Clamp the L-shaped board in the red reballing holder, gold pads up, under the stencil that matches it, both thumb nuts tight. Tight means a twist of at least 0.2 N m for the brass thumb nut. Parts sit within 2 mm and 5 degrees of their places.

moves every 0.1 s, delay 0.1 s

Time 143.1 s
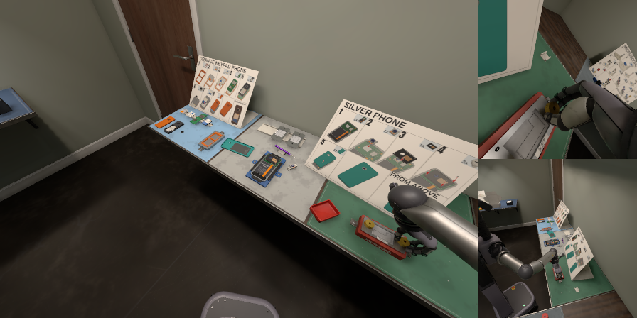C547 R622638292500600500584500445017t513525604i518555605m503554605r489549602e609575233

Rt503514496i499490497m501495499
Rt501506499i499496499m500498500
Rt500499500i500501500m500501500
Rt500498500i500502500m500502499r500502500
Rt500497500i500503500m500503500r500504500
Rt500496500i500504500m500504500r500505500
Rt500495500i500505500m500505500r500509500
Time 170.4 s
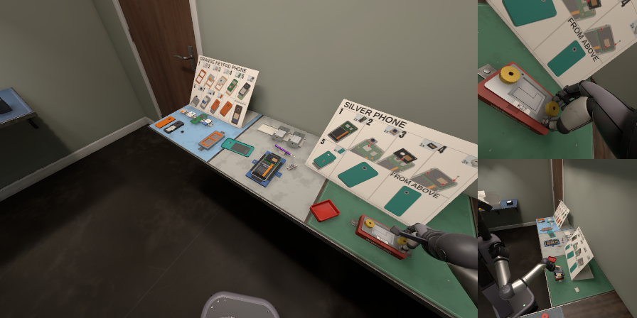C547 R622637292499600498557502582032t512517604i517561605m504562605r489562602e599595199

R502497502502425500500
R501497502502424500500e514493526
R500497502502424500500
R499497502502423501500
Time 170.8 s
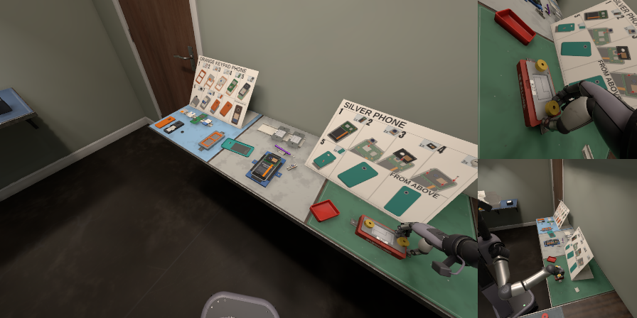C547 R623638292500600498483502598032t512517604i517561605m504562605r489562602e601593204

R499497502502423501500
R499497502502423501500
R500497502502424501500
R500497502501424501500
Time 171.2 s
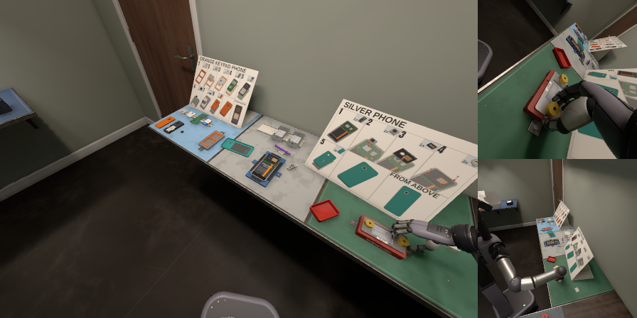C547 R622638292500600499417501556032t512517604i517561605m504562605r489562602e608581222

R500498502501425500500
R499499502501425501500
R497500502501428501500
R497500502500435501500
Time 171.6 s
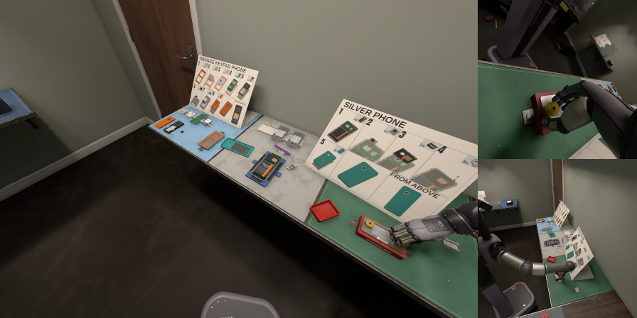C547 R623637292501600500402501481032t512517604i517561605m504562605r489562602e607569244

R497500501500448501500
R498499500499467500500
hold
R499499499500493500500
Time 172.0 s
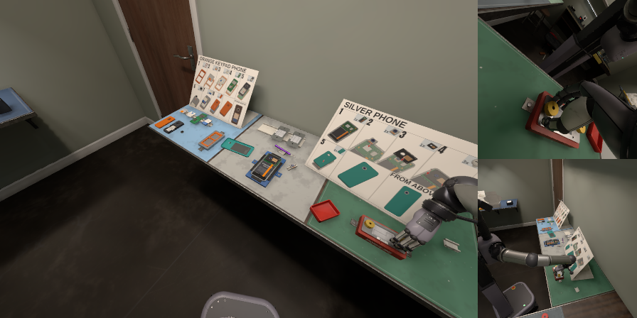C547 R623637293500600500424500434032t512517604i517561605m504562605r489562602e605567251

hold
hold
hold
hold
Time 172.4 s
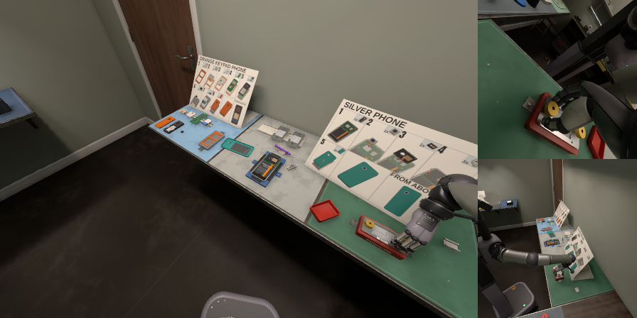C547 R623637293499600500427500432032t512517604i517561605m504562605r489562602e605567252

Rt500505500i500496500m500495500r500494500
hold
Ri500496500m500495500r500494500
Rt500504500i500496500m500495500r500494500
Rt500504500i500496500m500495500r500494500
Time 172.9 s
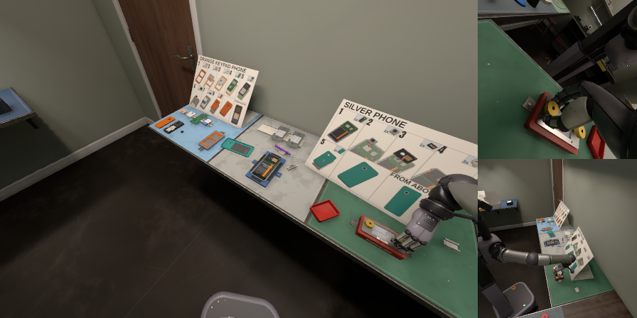C547 R623637293500600500427500432022t513522604i517557605m504556605r489555603e605567252

Ri500498500m500495500r500494500
Rt500499500i500501500m500494500r500494500
Rt500505499i500497499m500498499r500498500
Rt501512497i500493498m500497498
